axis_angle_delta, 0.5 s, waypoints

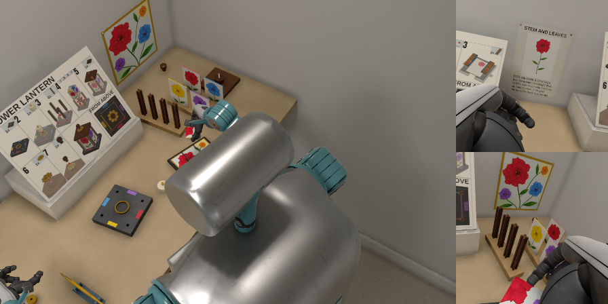R 527 -253 190, 23 30 -93, 80 -61 0, 29, tips 16 14 124, 15 73 125, 7 45 63. L 461 372 204, 44 -65 -61, -83 -56 0, 39, tips 15 -10 125, 15 -83 126, 6 -44 74. Base. Camera -222 281 1279, 44 -41 -80, -69 -72 -2

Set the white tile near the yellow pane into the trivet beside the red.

right position: -2.1 2.9 -6.7; rotation: 0.01 0.00 -1.00 34.6; gripper: 1.5; thumb: 0.1 0.8 -0.1; index: 0.1 -0.7 -0.2; middle: 0.0 0.0 0.0
left position: 0.0 0.0 0.0; gripper: 3.9; thumb: 0.0 0.0 0.0; index: 0.0 0.0 0.0; middle: 0.0 0.0 0.0
base: 0.0 0.0 0.0
